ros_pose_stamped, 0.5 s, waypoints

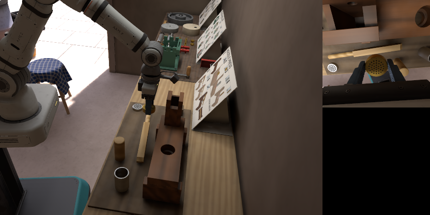R 586 -100 208, 0 -1 -100, -24 -97 1, 50. Base. Camera 508 -912 812, 12 80 -59, 99 -10 7
pose: {position: {x: 0.5857, y: -0.0997, z: 0.2077}, orientation: {x: 0.993, y: -0.120, z: -0.001, w: 0.004}}
gripper: {position: 0.0498}
base: {forward: 0.0000, left: 0.0000, turn_left: 0.000}

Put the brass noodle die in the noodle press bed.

pose: {position: {x: 0.6417, y: -0.2431, z: 0.1989}, orientation: {x: 0.992, y: -0.125, z: 0.000, w: 0.008}}
gripper: {position: 0.0399}
